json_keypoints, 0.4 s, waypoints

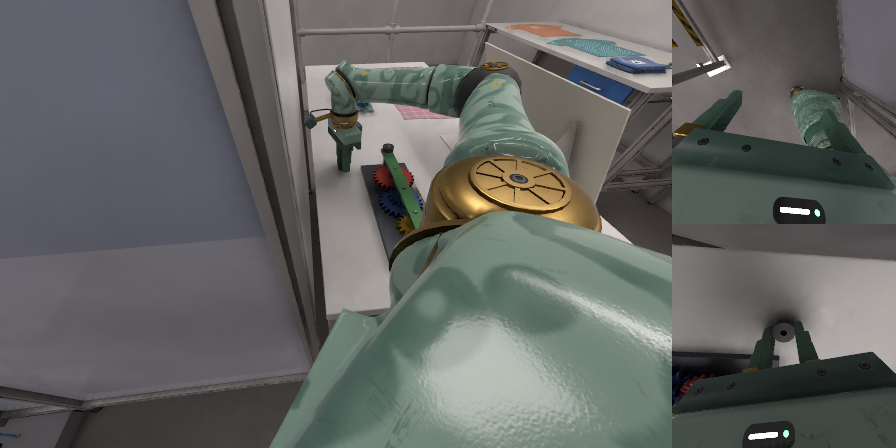R 404 -608 869, -1 -1 -100, 77 -63 0, 28. L 409 389 998, 1 0 -100, 0 -100 0, 110. Base. Head -62 48. Camera 143 -70 1278, 31 -59 -74, -88 -47 0
{"right": {"points": [405.1, -607.5, 988.6, 385.7, -593.1, 868.6, 422.9, -623.6, 868.6]}, "left": {"points": [408.7, 389.6, 1118.4, 409.5, 324.1, 998.7, 409.3, 454.1, 998.2]}, "base": [0.0, 0.0, 0.000], "head": [-1.083, 0.838]}

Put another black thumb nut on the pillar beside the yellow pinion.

{"right": {"points": [356.6, -598.8, 1091.2, 338.3, -596.2, 971.3, 372.2, -603.4, 971.0]}, "left": {"points": [408.7, 389.5, 1118.4, 409.5, 324.0, 998.7, 409.2, 454.0, 998.2]}}
